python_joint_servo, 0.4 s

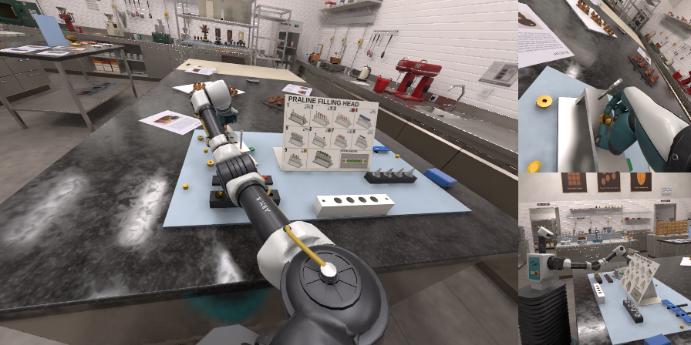R joints 76 34 44 -12 -81 35, 601 -650 87, 4 -8 -100, 43 -90 9, 11, tips 16 27 106, 18 62 108, 6 45 62, -10 43 56, -22 41 51. Torso joints 236. Base. Head -58 34. Camera 106 -81 444, 35 -70 -62, -84 -53 11
arm.servo_j([1.334, 0.587, 0.767, -0.210, -1.411, 0.607])
arm.gripper.move(0.011)
arm.move_thumb(0.016, 0.027, 0.106)
arm.move_index(0.018, 0.062, 0.108)
arm.move_middle(0.006, 0.045, 0.062)
arm.move_ring(-0.010, 0.043, 0.056)
arm.move_little(-0.022, 0.041, 0.051)
torso.move(0.236)
base.move(0.000, 0.000, 0.000)
head.move(-1.016, 0.599)

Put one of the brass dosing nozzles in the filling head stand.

arm.servo_j([1.334, 0.588, 0.778, -0.209, -1.423, 0.603])
arm.gripper.move(0.013)
arm.move_thumb(0.016, 0.025, 0.106)
arm.move_index(0.018, 0.064, 0.108)
arm.move_little(-0.021, 0.041, 0.051)
